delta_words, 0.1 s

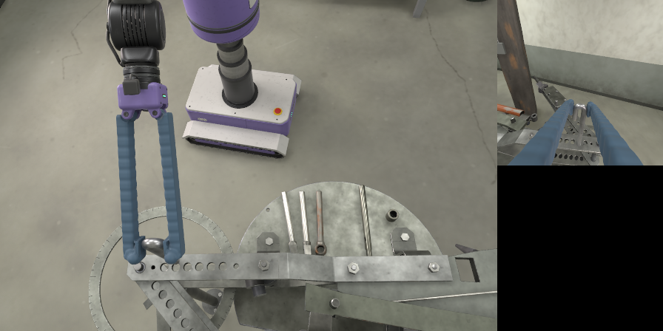R -246 688 150, -1 52 -86, -100 0 1, 45. Camera 1894, -9 90 42, 100 10 0

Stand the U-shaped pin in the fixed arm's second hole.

R near 2 tipaway 0 close 10
